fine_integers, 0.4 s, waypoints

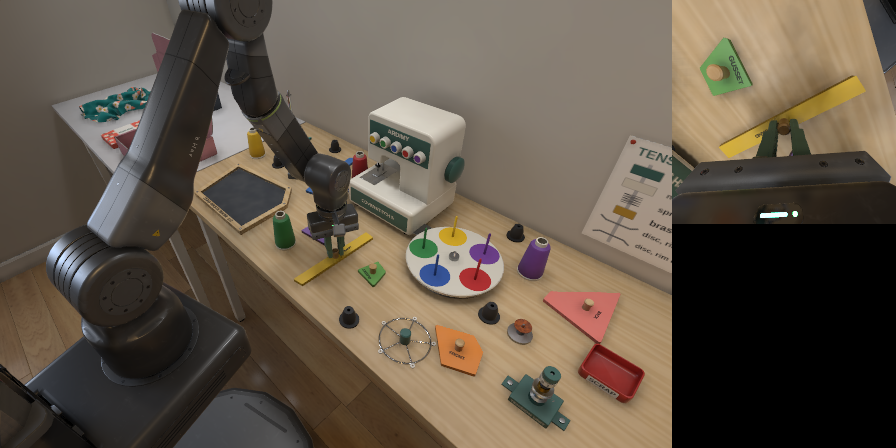R 483 -118 29, 0 0 -100, -74 67 0, 17. Base. Camera -74 -506 709, 62 42 -66, 52 -85 -5
48270,-11791,2911,-12724,28706,-28,1679,0,0,0

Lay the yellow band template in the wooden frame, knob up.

48436,-9573,10547,-11587,29183,-19,0,-1,0,0
